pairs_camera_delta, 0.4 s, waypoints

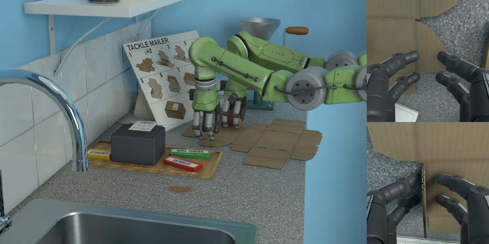R 161 3 1712, -7 95 31, -36 27 -89, 21, tips 18 -20 147, 18 17 144, -18 19 146, -18 -20 147. L 73 29 1553, 7 86 51, -35 50 -79, 24, tips 19 20 147, 18 -20 146, -18 -20 147, -18 20 147. Base. Camera 532, 1 -95 -30

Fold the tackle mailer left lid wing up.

R: position x=+2 y=+15 z=+5 rotation rx=+0.5 ry=+0.1 rz=-0.4 grip=+8 thumb thumb_x=+0 thumb_y=+0 thumb_z=+0 index index_x=+0 index_y=+7 index_z=+5 middle middle_x=+0 middle_y=+1 middle_z=+1 ring ring_x=+0 ring_y=+0 ring_z=+0 | L: position x=-7 y=+23 z=-8 rotation rx=+5.6 ry=+0.8 rz=-2.4 grip=-1 thumb thumb_x=+0 thumb_y=+1 thumb_z=+0 index index_x=+0 index_y=+0 index_z=+0 middle middle_x=+0 middle_y=+0 middle_z=+0 ring ring_x=+0 ring_y=+0 ring_z=+0 | base forward=+0 left=+0 turn_left=+0.0
